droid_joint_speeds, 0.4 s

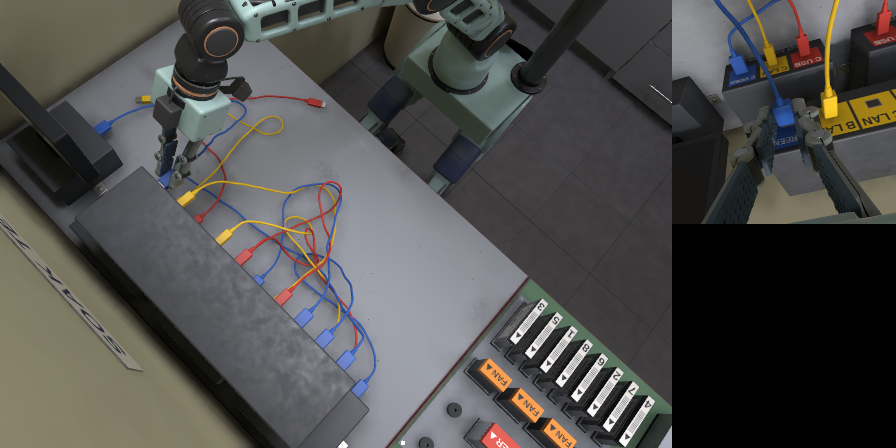R joints 7 37 -14 52 18 67 -21, 725 -145 997, 44 1 -90, -1 100 0, 19. Torso joints 162. Base. Camera 851 229 1786, -31 -15 -94, -69 71 12

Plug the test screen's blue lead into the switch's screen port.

[0.00, 0.08, 0.00, -0.09, 0.00, -0.05, 0.03, 1.00, 0.000, 0.000, 0.000, 0.000]
